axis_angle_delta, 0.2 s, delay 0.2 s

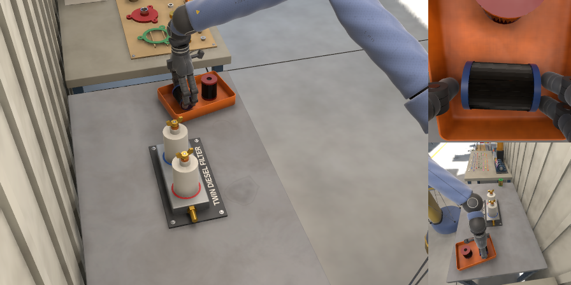R 473 -1046 22, -1 1 -100, 5 100 1, 92, tips 0 -58 177, 15 56 178, -15 56 178. Base. Camera 1035 263 1164, -33 -63 -70, -89 46 1

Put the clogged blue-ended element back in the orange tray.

position: 0.0 0.0 3.1; gripper: 9.2; thumb: 0.0 -0.1 0.0; index: 0.0 0.0 0.0; middle: 0.0 0.1 0.0
base: 0.0 0.0 0.0
